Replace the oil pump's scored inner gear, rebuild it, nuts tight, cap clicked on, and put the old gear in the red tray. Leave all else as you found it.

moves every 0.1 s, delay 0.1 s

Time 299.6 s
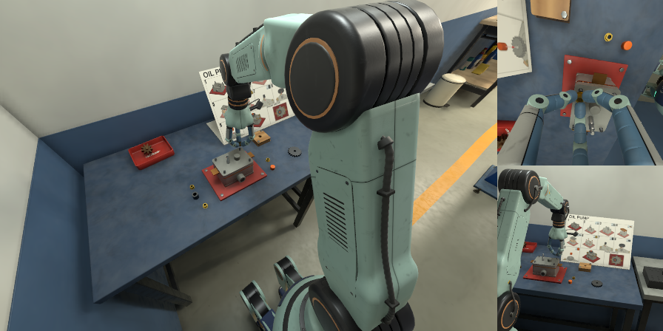C550 R493609373500600500521500402009t500486645i511506645m490506645e526519298

R500508500
R500508500
R500507499
R500504499
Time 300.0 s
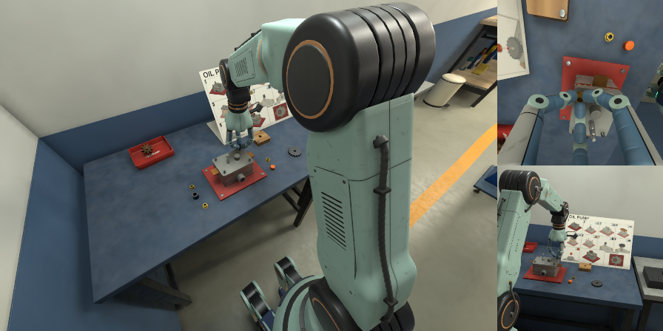C550 R493612373501600500520500402009t500486645i511506645m490506645e525520299

Rm506497497
R500501501i495497498
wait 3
R500501500500502501500t500504498i493495496m507495496
R500501500500507501500t500505498
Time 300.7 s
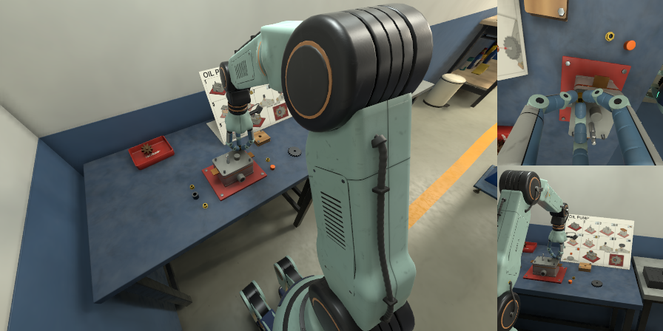C550 R493613373500600500520500402009t500487645i511506645m490507645e525520299

R500501500500526500500
R500501501500546500500
R500501501499556500500i492497496
R500501500499558500500
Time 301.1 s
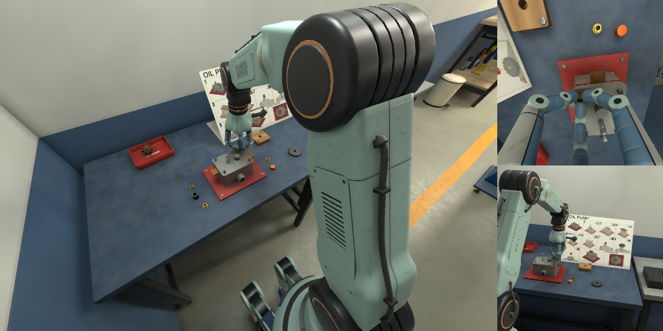C550 R493613373500600500483500401009t500487645i511506645m490507645e526519299

R500501500499557500500
R500500500499557500500
R500501500499557500500
R500501500500558500500
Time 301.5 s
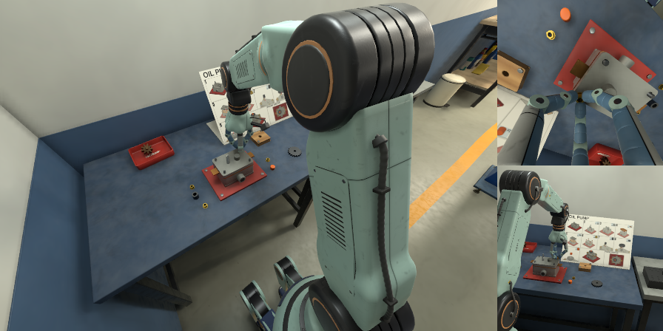C550 R493613373500600500414500449009t500487645i511506645m490506645e525520299

R500500500500557500500
R500501500499557500500
R500501500499558500500
R500501500499557500500
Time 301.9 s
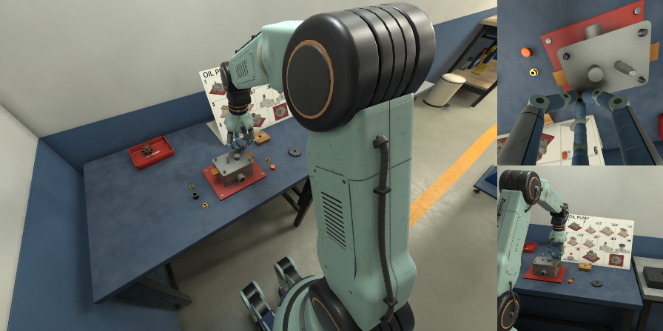C550 R493613373500600500406500533009t500487645i511506645m490506645e525520299

R500501500499557500500
R500501500499557500500
R500501500500557500500
R500501500500557500500
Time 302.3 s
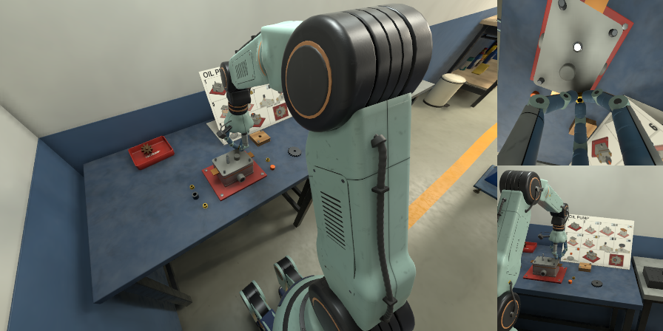C550 R493613373500600500463500593009t500487645i511506645m490506645e525520299

R500500500500557500500
R500501500499557500500
R500501500499557500500
R500500500500557500500
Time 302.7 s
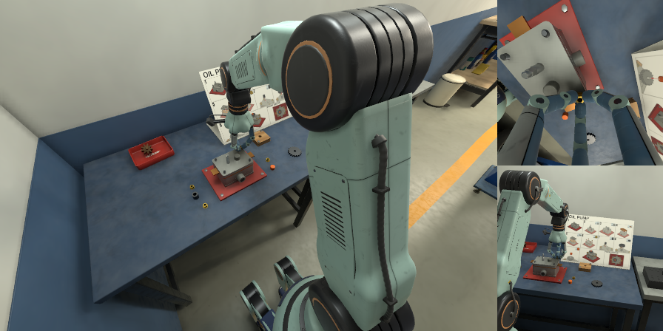C550 R493613373500600500546500589009t500487645i511506645m490506645e525520299

R500501500500557500500
R500501500500557500500
R500501500500557500500
R499501500500557500500
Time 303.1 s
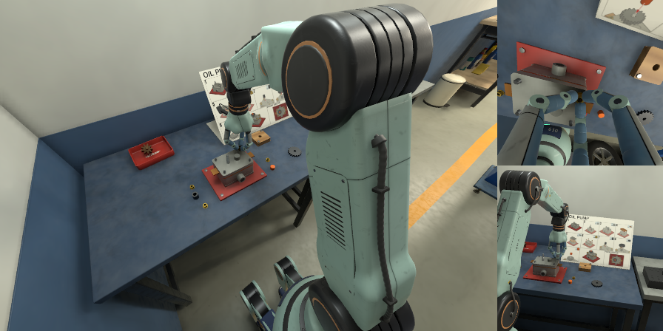C550 R493613373500600500597500522009t500487645i511506645m490506645e525520299

R499500500499557500500
R500501500499553500500
R500501500500533500500
hold
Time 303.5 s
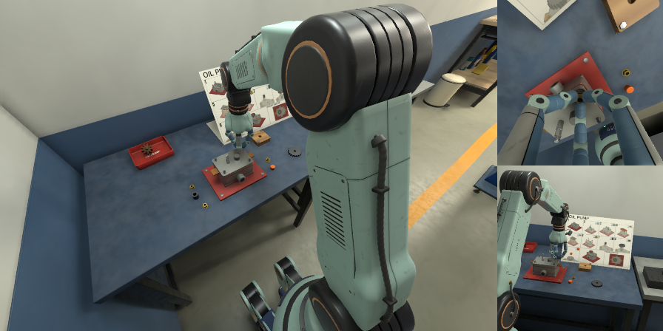C550 R493613373500600500582500442009t500487645i511506645m490507645e525520299

hold
R500501500500500500500
hold
R500500500500496500500t500503499i494498497m505495497
R500498500500475500500t500501499i498499499m502498499
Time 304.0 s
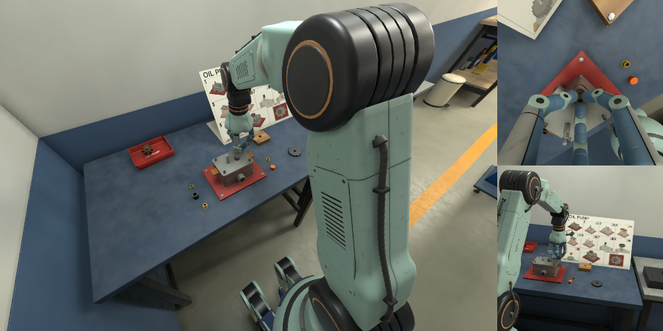C550 R493613373500600500575500434009t500487645i511506645m490506645e525520299

R500494501500453500500t500499500i501500500m499501500
R499489501501443500500t500498500i502501500m499502500
R500486500501441500500
R500491499500440500500i503501501m497502501
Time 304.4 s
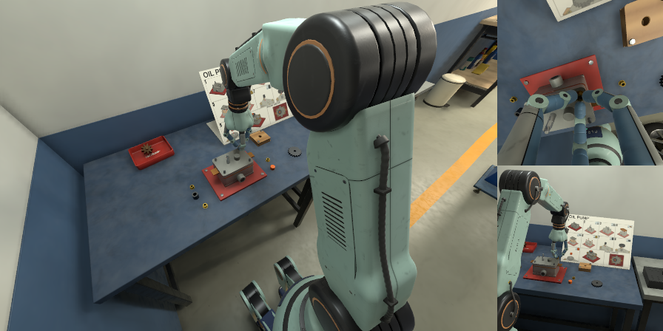C550 R493611373500600500599500486011t500486645i511507645m489507645e526519298

R500497500500441500500t500498501i503501501m497501501
R500500501500440500500t500497501i503501501m497501501
R500500500501441500500m497501501
R500500500501440500500i502501501
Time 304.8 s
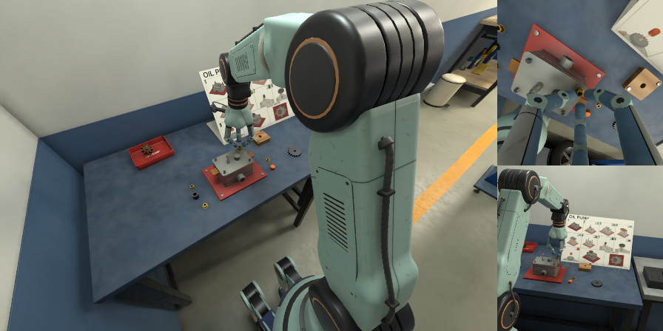C550 R493608373500600500572500569017t500483646i514508646m486508646e526519298

R500500500500441500500i501501501
R500500500500441500500
R500500500500441500500
R500500500500441500500
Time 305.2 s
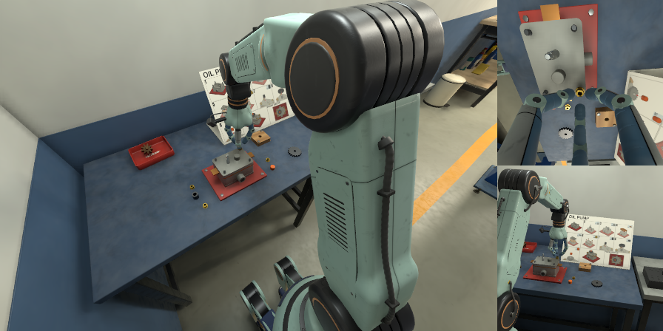C550 R493608373500600500491500600021t500482646i516509647m484509646e526519298

R500500500500441500500
R500500500501440500500
R500500500501440500500
R500500500500440500500
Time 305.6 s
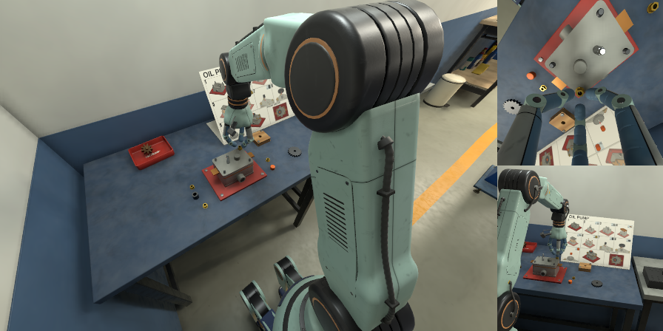C550 R493608373500600500417500555021t500482646i516509647m484509646e526519298

R500500500500441500500
R500501500501440500500
R500501500501440500500
R500505500501440500500
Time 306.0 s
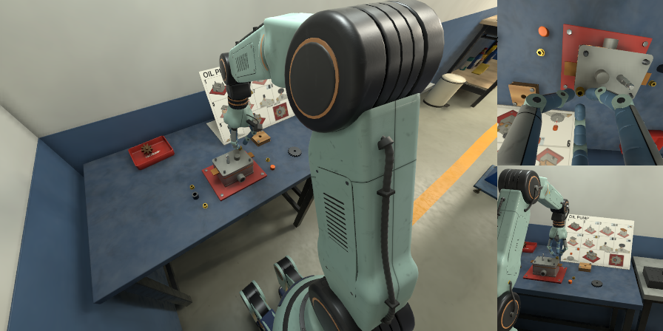C550 R493609373500600500405500470021t500482646i516509647m484509646e526519298

R500510500500441500500
R500512500500441500500
R500510500501445500500
R500506499501466500500
